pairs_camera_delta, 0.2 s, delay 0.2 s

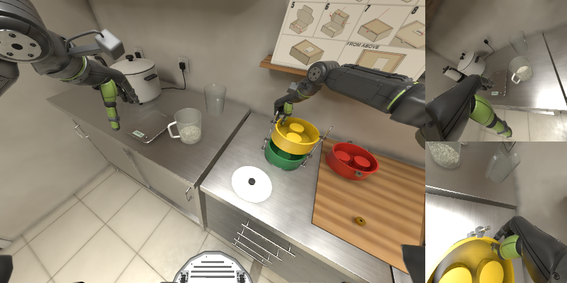R 291 -83 624, 11 84 53, -47 -43 77, 0, tips 15 42 123, 16 56 125, 6 45 62, -10 43 56, -22 42 51. L -226 -79 384, 0 69 72, 0 72 -69, 96, tips 15 12 123, 21 -106 124, 4 -106 125, -13 -107 122, -28 -104 102. Base. Head 0 46. Camera 541, 0 -69 -72

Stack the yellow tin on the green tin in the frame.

R: position x=+0 y=+30 z=+30 rotation rx=-0.3 ry=+0.1 rz=-0.1 thumb thumb_x=+5 thumb_y=+38 thumb_z=-24 index index_x=+9 index_y=-38 index_z=-24 middle middle_x=+0 middle_y=+0 middle_z=+0 ring ring_x=-1 ring_y=+0 ring_z=+0 little little_x=+0 little_y=+0 little_z=+0 | L: position x=-1 y=+0 z=+0 | base forward=+0 left=+0 turn_left=+0.0
